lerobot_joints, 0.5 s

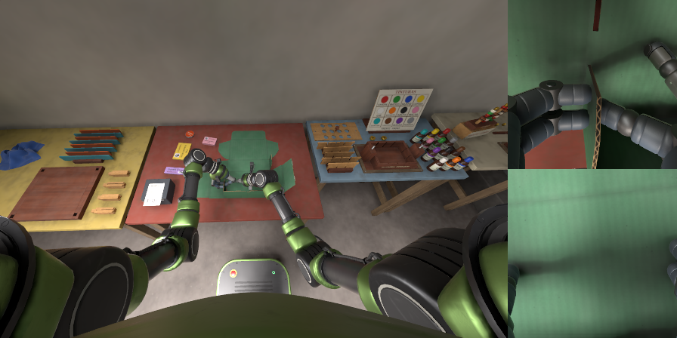R joints -23 5 85 31 -56 95, 556 2 19, 43 -4 -90, -3 -100 3, 126, tips 0 -76 145, 12 74 146, -12 75 146. L joints 2 13 78 48 -96 93, 522 136 35, -10 -14 -99, 1 -99 14, 0, tips 0 8 128, 12 -8 130, -12 -8 129. Torso joints 670. Base. Camera 96 -1 882, 53 -1 -85, -2 -100 0
{"right_j1.pos": -23.0, "right_j2.pos": 4.9, "right_j3.pos": 84.6, "right_j4.pos": 31.1, "right_j5.pos": -55.7, "right_j6.pos": 94.7, "right_grip.pos": 100, "right_thumb_x.pos": 0.0, "right_thumb_y.pos": -76.0, "right_thumb_z.pos": 145.2, "right_index_x.pos": 11.5, "right_index_y.pos": 74.0, "right_index_z.pos": 146.3, "right_middle_x.pos": -11.5, "right_middle_y.pos": 75.2, "right_middle_z.pos": 145.9, "left_j1.pos": 2.1, "left_j2.pos": 13.1, "left_j3.pos": 77.9, "left_j4.pos": 48.2, "left_j5.pos": -96.1, "left_j6.pos": 93.4, "left_grip.pos": 0, "left_thumb_x.pos": 0.0, "left_thumb_y.pos": 7.9, "left_thumb_z.pos": 127.7, "left_index_x.pos": 11.5, "left_index_y.pos": -8.4, "left_index_z.pos": 130.2, "left_middle_x.pos": -11.5, "left_middle_y.pos": -8.4, "left_middle_z.pos": 129.5, "t1.pos": 670.3, "forward.pos": 0.0, "left.pos": 0.0, "turn_left.pos": 0.0}

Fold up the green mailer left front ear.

{"right_j1.pos": -22.9, "right_j2.pos": 5.1, "right_j3.pos": 82.3, "right_j4.pos": 31.6, "right_j5.pos": -54.6, "right_j6.pos": 93.7, "right_grip.pos": 94, "right_thumb_x.pos": 0.0, "right_thumb_y.pos": -62.2, "right_thumb_z.pos": 150.1, "right_index_x.pos": 11.5, "right_index_y.pos": 74.4, "right_index_z.pos": 146.1, "right_middle_x.pos": -11.5, "right_middle_y.pos": 49.0, "right_middle_z.pos": 152.9, "left_j1.pos": 2.2, "left_j2.pos": 13.3, "left_j3.pos": 76.7, "left_j4.pos": 48.3, "left_j5.pos": -95.3, "left_j6.pos": 92.5, "left_grip.pos": 16, "left_thumb_x.pos": 0.0, "left_thumb_y.pos": 22.9, "left_thumb_z.pos": 128.9, "left_index_x.pos": 11.5, "left_index_y.pos": -23.2, "left_index_z.pos": 130.5, "left_middle_x.pos": -11.5, "left_middle_y.pos": -22.2, "left_middle_z.pos": 130.7, "t1.pos": 669.1, "forward.pos": -0.1, "left.pos": 0.1, "turn_left.pos": 0.0}
